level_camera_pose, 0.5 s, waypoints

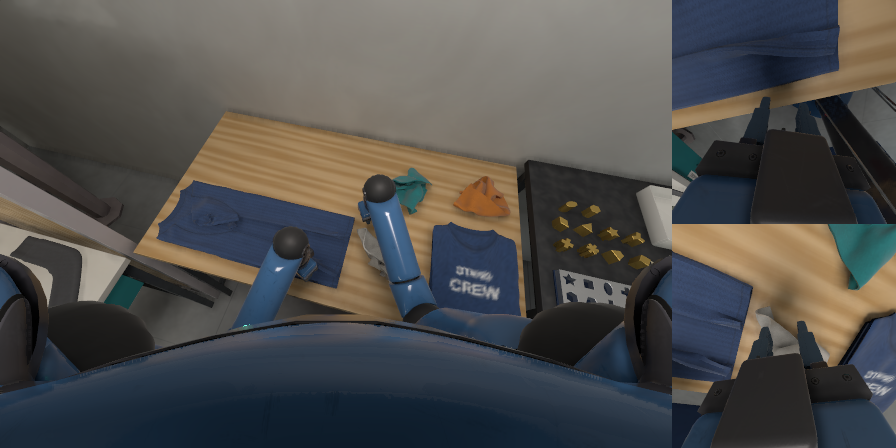R 123 730 398, 9 97 21, 95 -15 28, 37. L -101 740 222, -2 100 2, 76 3 -65, 39. Base. Head 0 63. Camera 1653, 0 89 46, 100 0 0
R531682350509597521595485528037 L475685306498600502576503435039 B500500500 E500500

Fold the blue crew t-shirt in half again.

R517689357502600507600498494042 L487692306500600501591500458043
